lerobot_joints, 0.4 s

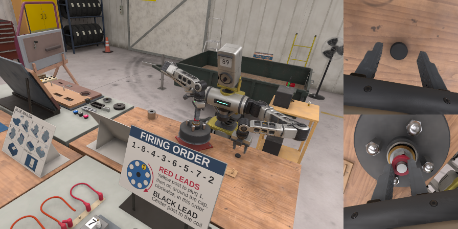R joints 136 32 -106 120 -52 81 126, 303 -85 199, 0 0 -100, -72 -69 0, 23. L joints 93 62 -93 134 -75 94 -110, 263 210 57, -26 0 -97, 2 100 0, 56. Torso joints 322. Base. Camera 1434 422 865, -75 -46 -47, -55 83 6
{"right_j1.pos": 135.7, "right_j2.pos": 32.2, "right_j3.pos": -105.8, "right_j4.pos": 120.5, "right_j5.pos": -51.8, "right_j6.pos": 81.0, "right_j7.pos": 126.0, "right_grip.pos": 21, "left_j1.pos": 93.1, "left_j2.pos": 62.3, "left_j3.pos": -92.7, "left_j4.pos": 133.6, "left_j5.pos": -74.7, "left_j6.pos": 93.9, "left_j7.pos": -109.5, "left_grip.pos": 51, "t1.pos": 321.7, "forward.pos": 0.0, "left.pos": 0.0, "turn_left.pos": 0.0}

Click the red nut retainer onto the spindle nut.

{"right_j1.pos": 136.0, "right_j2.pos": 32.3, "right_j3.pos": -105.5, "right_j4.pos": 120.5, "right_j5.pos": -51.5, "right_j6.pos": 81.3, "right_j7.pos": 126.1, "right_grip.pos": 37, "left_j1.pos": 93.4, "left_j2.pos": 62.2, "left_j3.pos": -92.5, "left_j4.pos": 133.7, "left_j5.pos": -74.4, "left_j6.pos": 94.1, "left_j7.pos": -109.4, "left_grip.pos": 51, "t1.pos": 320.7, "forward.pos": -0.2, "left.pos": 0.0, "turn_left.pos": 0.0}
